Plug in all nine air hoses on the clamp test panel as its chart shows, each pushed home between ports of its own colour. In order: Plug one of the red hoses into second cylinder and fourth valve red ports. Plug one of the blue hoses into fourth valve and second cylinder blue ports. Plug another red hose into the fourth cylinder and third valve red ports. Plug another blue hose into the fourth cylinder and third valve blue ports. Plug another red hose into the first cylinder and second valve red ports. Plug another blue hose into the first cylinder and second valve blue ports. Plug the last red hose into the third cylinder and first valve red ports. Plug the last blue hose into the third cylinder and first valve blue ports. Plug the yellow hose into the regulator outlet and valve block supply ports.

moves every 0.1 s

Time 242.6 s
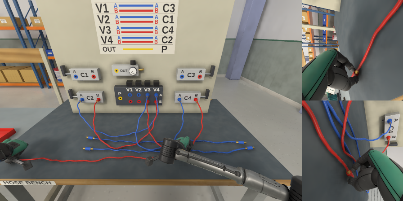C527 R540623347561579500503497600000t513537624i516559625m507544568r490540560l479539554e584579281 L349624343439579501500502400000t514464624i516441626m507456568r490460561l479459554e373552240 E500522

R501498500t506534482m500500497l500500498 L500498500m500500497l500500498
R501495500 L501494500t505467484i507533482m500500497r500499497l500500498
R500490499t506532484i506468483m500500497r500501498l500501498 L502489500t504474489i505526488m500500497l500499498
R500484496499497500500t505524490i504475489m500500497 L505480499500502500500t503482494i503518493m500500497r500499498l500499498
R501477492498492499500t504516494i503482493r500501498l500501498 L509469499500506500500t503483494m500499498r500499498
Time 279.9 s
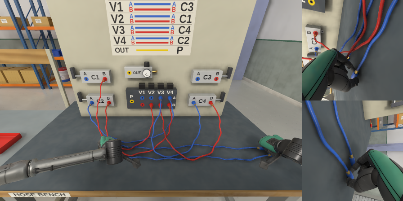C527 R637623351560580511485497599005t514532624i515561626m507544574r490540566l478539560e624556243 L445624348439579506494502400006t513468624i515438625m506456574r490459566l479461560e401565279 E500522

Rt501501500i501496499 Li501505500
Rt502511496i503487495m500500499r500500498l501500498 Lt501499500i500502500
Rt503521492i504478490m500500497r500500497 Lt502490497i501510497m500500499r500500499l500500499
Rt503527488i505472486l501500497 Lt503480492i503519492m500500497r500500497l500500497
Rm500500497r500500497l501500497 Lt504473488i505526488
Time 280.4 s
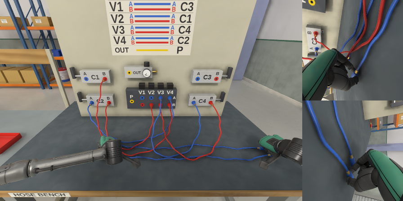C527 R637623351560580511485497599001t515535624i516558626m507544571r490540564l479539558e624556243 L445624348439579506494503400001t514464624i515440626m506456573r490459565l479461558e401565279 E500522

Rt504526489i506472487m500500497r500500497 Lt504475489m500500497r500500497l501500497
Rt504530486i506468483m500500497r500500497l500500498 Lt505471487i506530485m500500497r500500497l501499498
R500502500t505534483i508463479m500500497r500500497l500500498 L500501499t505467483i507535481m500500497l501499498
R501500500t505535482m500500497l500500498 L500500499t506466483m500500497r500500497l500500498
R501499499m500500497r500501497l500501498 L500498500m500500497l500500498e499495501
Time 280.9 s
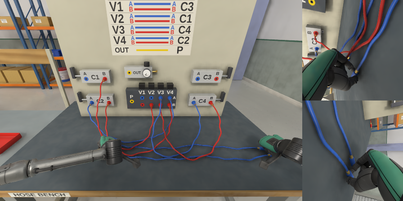C527 R637623351559580511485497599001t514536624i516558626m507544567r490540559l479539554e624556243 L445624348439579506494503400000t513463624i516440625m507456569r490459561l479460555e401564279 E500522

R500497499m500500497l500501498 L500496500i507535480m500500497r500499497l500500498
R499493495t504528487i506469484m500500497r500501498l500501498 L500494500t505468485i506533483m500500497r500499497l500499498
R497489490t503521492i504476490m500500497r500501498l500501498 L499492498t504476490i504525489m500500497l500499498
R493480483500499500500t503516495i504480493m500501498 L499485496500502500500t504483494i503517493m500500497r500499497l500499498
R488470478500498500500r499501499l500501499 L499478493499505500500t504484494
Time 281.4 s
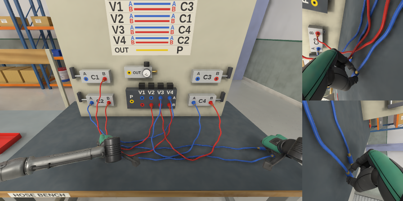C527 R635618347559580511485498599001t514535624i519558626m507544563r490541556l478541551e626552239 L445620347439579506493502400001t513464624i517441625m507456564r490459557l478459551e399562278 E500522

R481462475500494500500t503519494i500478491r499502499 L498479486499509500500m500499498l500499499
R473461474499489500500t504524491i499476489 L496484479500512500500m500499499r499498500
R464464478499486501500t506527489i497473486 L495492474500514500500
R457469483499486501500t510528487i495470482 L494496472499514499500t504479493i502520492
R452476487498486501500t515530485i503466480 L494491476498514499500t504483494i501517494
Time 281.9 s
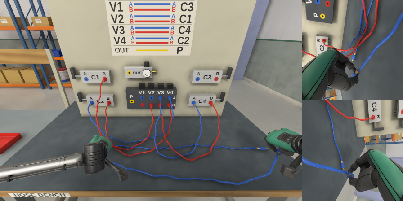C527 R619600336556580522466498594000t508536623i518557626m507545562r490543555l478542551e628537226 L443613337442580519471502404001t514464624i518441625m507455562r490456556l478458550e388558269 E500522

R449482490498486501500t516535481i506464478 L494483482499514500500t504481493i501519493
R447486493499486501500i507466480 L495476489499513500500t505478491i502523490
R446489494499486501500 L496473495499513500500t504479492i503521491
R445490495499487501500t508537481 L497471499499513499500t504478491i504522491
R446492495499487500500t502530487i506472486 L497472501499514499500t503481493i503519493
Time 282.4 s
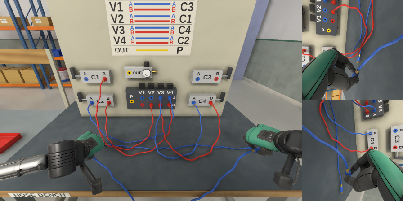C527 R591592332549581534444499583001t522535624i516556626m507545562r490543555l478542551e628537227 L441601332449580531448501414001t515464624i517441625m507455562r490456556l478458550e378550256 E500522

R446493496499486500500t498525490i505476489 L496473502499514500500t504478491i503522490
R445494496499486501500t495517494i503484493m500500499 L497472502499513500500t504474489i505526488
R445494495499487501500t494518494 L497471503499513499500t505471487i506529486
R445494495499487501500i503483493 L497472503499513499500t505467484i506532483
R445495495499486501500i503482493m500500501e491524532 L497472503499513499500t506464482i507534481
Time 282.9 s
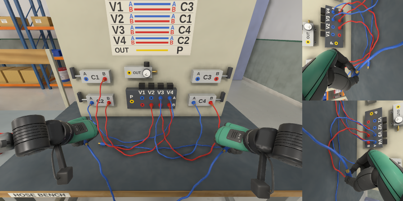C527 R562589329539581543426500567002t518534624i516558626m507545562r490543555l478542551e626549239 L440586333459581542429500430001t515464624i516441625m507455562r490456556l478458550e374544246 E500522

R446495496499486501500e487523535 L497472503499514500500
R446494496500487500500e483523538 L497473504499514500500
R445495496499487501500 L497472504499513499500
R445494497499486501500 L497472504499513499500
R446493498499486501500 L498472504499514499500
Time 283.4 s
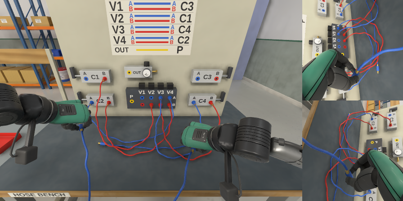C527 R532586327526582550411500546002t516534625i516558626m507545563r490543555l478542551e617561259 L439571335470582549414499449001t515463624i516441625m507455562r490456556l478458550e373541242 E500522

R447491498500487500500 L498472504499514500500
R447489499500487500500 L497472504499514500500
R450482502499487501500 L497472504499514499500e501493504
R457476506499486501500 L498472503500513499500
R482466512500486501500t501522492i504478491 L498472503500513500500
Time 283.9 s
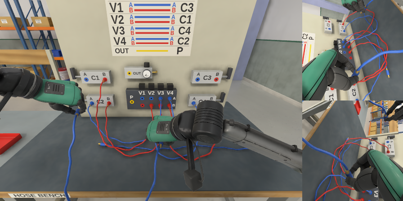C527 R505579328513583554403501523002t516534625i516558626m507545563r490543555l478542551e599565278 L438557338484582555404500473001t515463624i516441625m507455562r490456556l478458550e374539244 E500522

R508461517499487501500t501526489i505474488 L498473502499514500500
R529460520499487501500t502529487i506471486 L498472500499514499500
R538464520499488501500t503532485i506468483 L496476498499513500500
R537468519500492501500t504535482i507465480 L489488501499509500500
R530473517t504536481i508463479 L483499506500505500500t504468484i506532483
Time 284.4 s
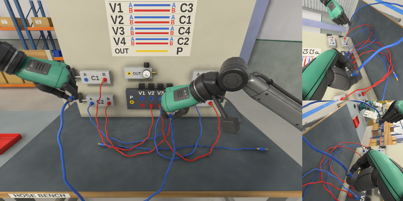C527 R517560338501584555400500502001t516535624i516558626m507545563r490543555l478542551e604557277 L436545339497583556400500495001t515463624i516441625m507455562r490456556l478458550e375538248 E500522

R514481514t503533484i507466482 L482504510500503500500t503475489i505525489r500500499
R500488510t502525489i505473487m500500499 L487503510t502483493i503517493m500500499
R496493506t501517494i504480492r500501499l500501499 L493502506t503484494
Ri503481492 L498500502m499500500
Rt501517494 L501499499500499500500i503517494m500500501
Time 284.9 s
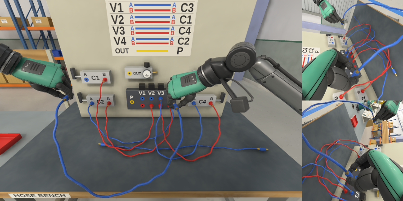C527 R520554343501584555400500502002t515535624i519558626m507545562r490543555l478542550e603555278 L430546342499583556400500498001t514464624i516441625m507455561r490457555l478458550e375538249 E500522

Rt503517494r500500501l501499501
hold
hold
B502502500
B509506500
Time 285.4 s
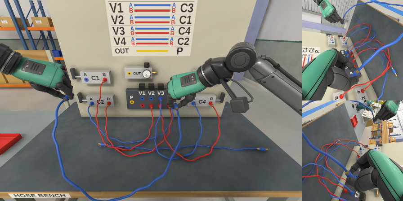C527 R520554343501584555400500502002t514534624i516558626m507545562r490544556l478542551e602555279 L431546342498583556400500497001t514464624i517440626m507455562r490457555l478458550e375538249 E500522

L499500501 B517512501
B524518501
B530522501
B534525501
B536526501
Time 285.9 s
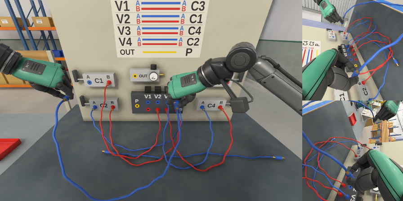C527 R520554343501584555400500502002t514534624i516558626m507545562r490544556l478542551e603555278 L430546342498583556400500497001t514464624i517440626m507455562r490457555l478458550e375538249 E500522

B535525500
B532523501
B526520501
R501499498 B519515501
B511508500
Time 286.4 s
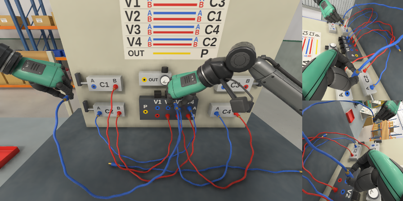C527 R520554343501584555400500502002t514534624i516558626m507545562r490544556l478542551e603554278 L431547342499583555400500497001t514464624i517440626m507455562r490457555l478458550e376538248 E500522

hold
hold
hold
hold
hold
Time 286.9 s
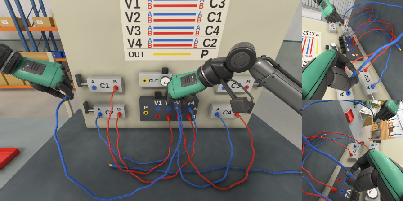C527 R520554343501584555400500502002t514534624i516558626m507545562r490544556l478542551e602555279 L431546342498583556400500497001t514464624i517440626m507455562r490457555l478458550e375538249 E500522

hold
hold
hold
hold
hold
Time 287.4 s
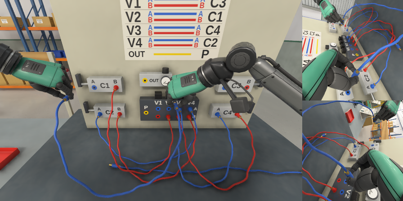C527 R520554343501584555400500502002t514534624i516558626m507545562r490544556l478542551e603555279 L430546342498583556400500497001t514464624i517440626m507455562r490457555l478458550e375538249 E500522

hold
R500508509 L500502509
R501517518 L501504519
R501526528 L502507530
R501530534 L502509536
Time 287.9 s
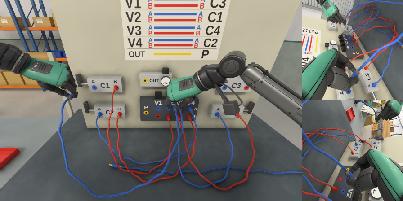C527 R520559348501584555400500502002t515534624i516558626m507545562r490544556l478542551e601557280 L431547348498583556400500497001t514464624i517440626m507455562r490457555l478458550e378539255 E500522

R502533536t504520492i504480492m500500501 L501509538t502482493i502519492
R501534534t504524490i505477490 L501508537t503478492i503523490
R501533533t504527488i505473487 L501508536t504474490i505526488
R502532534t504530487i504469485 L501509536501501500500t505471487i506529486e519498525
R502528533t505533484i507467482 L501509533t505468484i506532483
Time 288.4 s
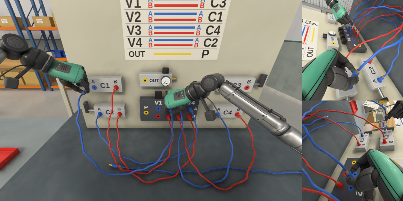C527 R521578368501584554400500502001t515535624i516558626m507545563r490544556l478542551e593563283 L431553369499583555400500498001t514464624i516441625m507455562r490457555l478458550e387539270 E500522

R501521531t506536481i508464479 L501508529t506465482i508535481
R500514524 L500508521i507535480
R500508517 L500506514
R500502508 L500502507t505468485i507532483
R500500502t504529487i506470485r500500499 Lt503476490i504526488m500500499
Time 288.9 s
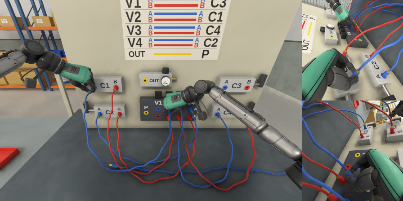C527 R521586379501584554400500502001t515536624i516558626m507545563r490544556l478542551e586564287 L431557380499583556400500498000t514463624i516441625m507455562r490457555l478458550e394539277 E500522

Rt503522491i504477490m500500499l500501499 Lt503484494i503518493
Rt502517494i503482493 Li503517493
R500499500 L500500499
Lt502484494m500500501
hold
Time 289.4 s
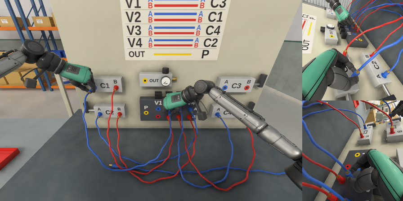C527 R521586380501584555400500502002t515534624i516558626m507545562r490543555l478543550e586564287 L431556379499583556400500498001t515464624i517441625m507455561r490457555l478458550e394539277 E500522

hold
hold
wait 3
L500499501499500500500
R502498503497498500500 L500499506498498500500
R503497507494495500500 L500499509497496500500
